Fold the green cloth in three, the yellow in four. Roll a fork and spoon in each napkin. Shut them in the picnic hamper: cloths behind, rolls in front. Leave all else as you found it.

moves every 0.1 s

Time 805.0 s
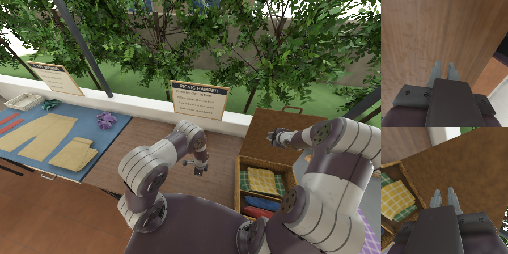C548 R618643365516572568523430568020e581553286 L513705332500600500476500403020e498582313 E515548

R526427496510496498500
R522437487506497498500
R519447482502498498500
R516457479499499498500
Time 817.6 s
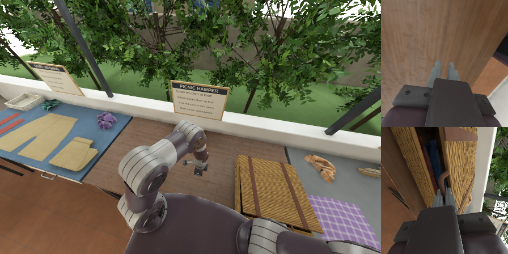C548 R613700264519564575514423562010e606594218 L513705333500600500476500403020e498582314 E515548

R498521496
R498519497
R498517498
R498515498
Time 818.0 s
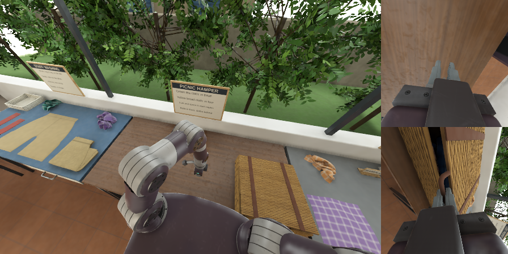C548 R612709263519564575514423562010e607603216 L513705333500600500476500403020e497582314 E515548

R498513499
R498511499
R498509499
R498508499
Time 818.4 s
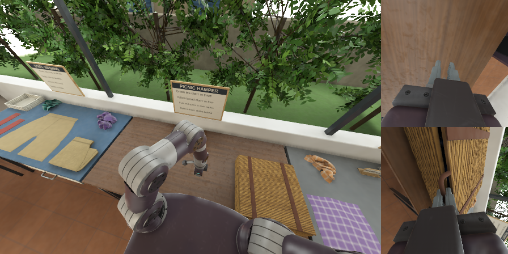C548 R612714263519564575514423562010e607608216 L513705333500600500476500403020e497582314 E515548

R498506500
R498504500
R498502500
R498501500
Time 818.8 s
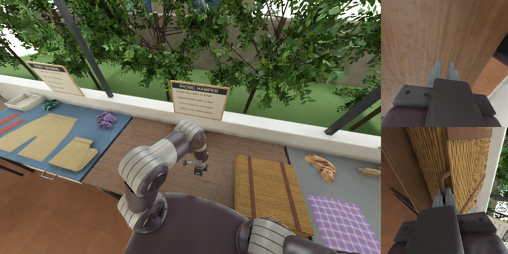C548 R612716263519564574514423562010e607610216 L513705333500600500476500403020e497582314 E515548

hold
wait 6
R498500499500501501506
R498500499500501501514
R498501498
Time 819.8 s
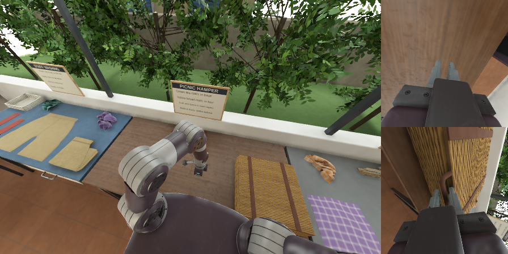C548 R612716263519564574515423563024e607611215 L513705333500600500476500403020e497582314 E515548

R499501498
R499501499
hold
hold
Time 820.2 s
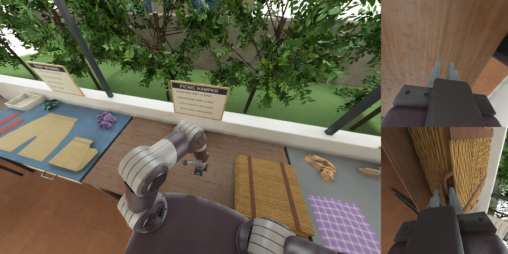C548 R612717262519564574516423562024e607611215 L513705333500600500476500403020e498582314 E515548

hold
hold
hold
R500499501
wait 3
R499498497
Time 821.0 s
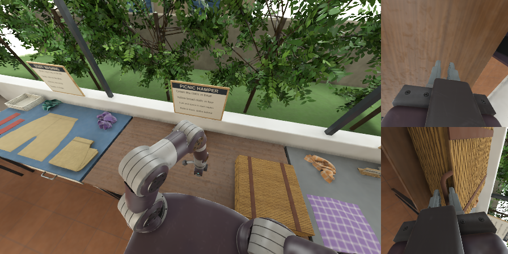C548 R612717263519564574516423562024e607611215 L513705333500600500476500403020e498582314 E515548

R498497494
R497494491
R496491488500499500500
R495486484
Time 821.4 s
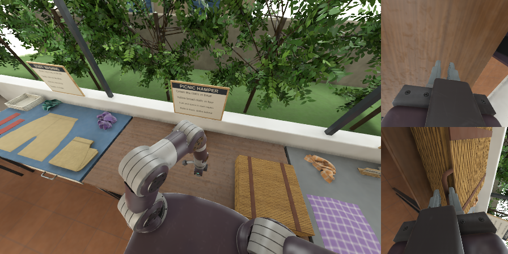C548 R611714259519564574515423562024e605609212 L513705333500600500476500403020e497582314 E515548

R495481482500499499513
R496476482
R496472485501500500517
R497472488
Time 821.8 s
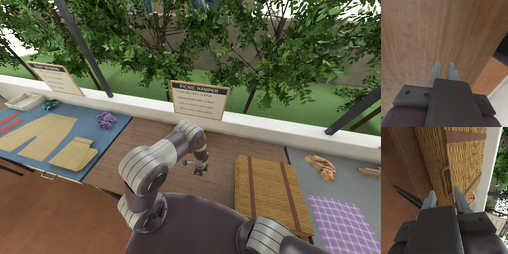C548 R610705252519564574515423563046e601600206 L513705333500600500476500403020e498582315 E515548

R497475492500499500504
R498481496
R499486498
R499493499501500500500
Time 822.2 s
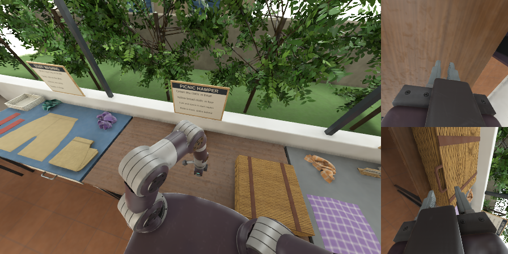C548 R609697249518564574514424563050e599591205 L513705333500600500476500403020e498582314 E515548

hold
R499499500
hold
hold
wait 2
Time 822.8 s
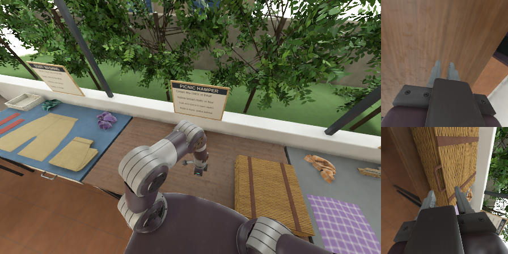C548 R609697249518564575514423562050e598591205 L513705333500600500476500403020e498582314 E515548

hold
hold
R500495500500500500506 L497497499500500500510
R500490500500500500522 L494494498500500500537
R500483500 L491489497
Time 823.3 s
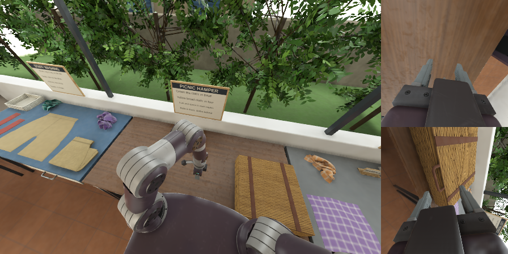C548 R609694249518564575514423562072e598589206 L512704332500600500476500403057e497581314 E515548

R500477500500500500516 L488485496500500500527
R501473500 L486482496
R501474500500500500506 L486483496500500500510
R501480500 L489487496
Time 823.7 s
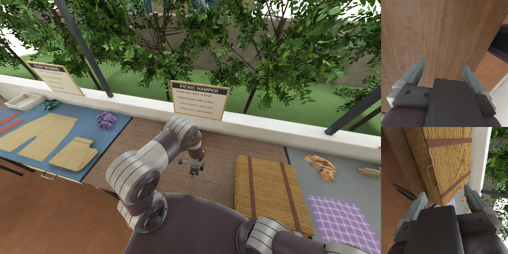C548 R610684249518565574514424563094e596579208 L507697331500600501476501403094e493574311 E515548

R501487500501500500500 L493492497
R501493500
hold
hold
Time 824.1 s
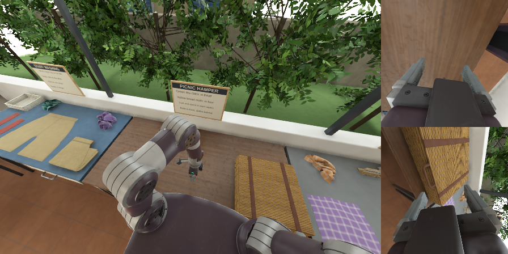C548 R610681249518564575515423562094e595576209 L506695330500600500476500403094e491572311 E515548

hold
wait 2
L498499501
hold
L498500501
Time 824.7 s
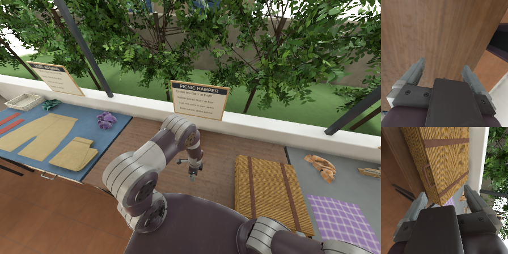C548 R610682249518564575514423562094e595576209 L506695330500600500476500403094e491572311 E515548

hold
L499500501
hold
hold
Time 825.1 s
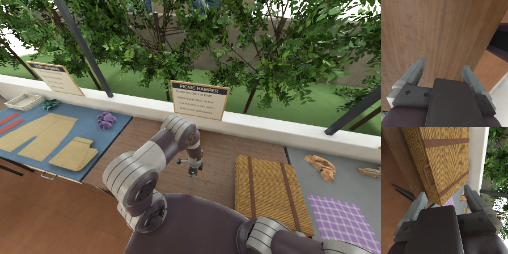C548 R610682249518564575514423562094e595576209 L506695330500600500476500403094e491572311 E515548

hold
hold
hold
hold
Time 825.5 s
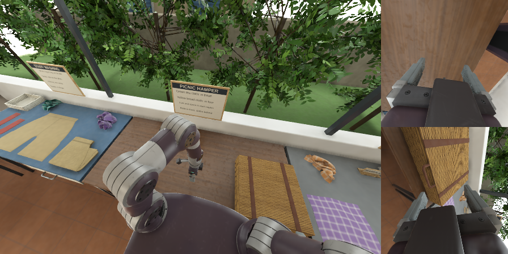C548 R610682249518564575514423562094e595576209 L506695330500600500476500403094e491572311 E515548

done
